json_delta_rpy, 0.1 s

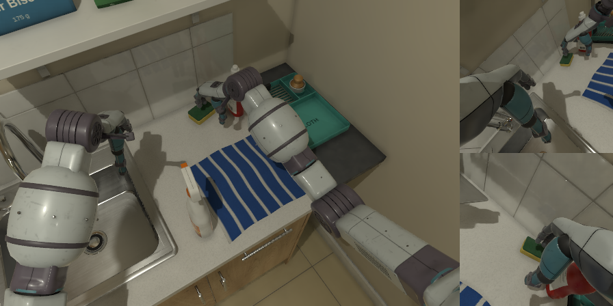R 922 -280 85, 11 2 -99, 98 16 11, 89, tips 21 4 153, 30 113 155, 6 113 154. L 846 56 229, 0 0 -100, -87 49 0, 119, tips 21 14 152, 30 -130 154, 6 -130 154. Base. Camera 250 103 934, 47 -32 -82, -59 -81 -3

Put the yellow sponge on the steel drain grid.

{"right": {"position": {"x": 14.9, "y": 6.9, "z": -2.2}, "rotation": {"roll": 0.0, "pitch": 0.2, "yaw": 0.4}, "grip": 0.74}}
